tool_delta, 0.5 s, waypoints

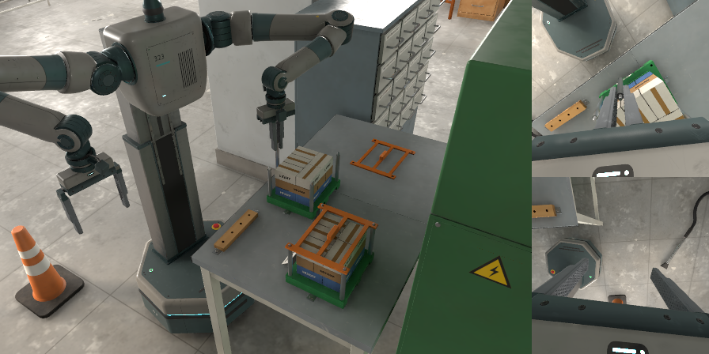R -474 787 884, 0 100 0, -71 0 -71, 128. L 1 889 1344, 0 100 -1, 87 1 50, 13. Base. Camera 1070, -3 61 79, 100 4 0

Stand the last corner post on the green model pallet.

R500500500500500500500 L518600515500500506487
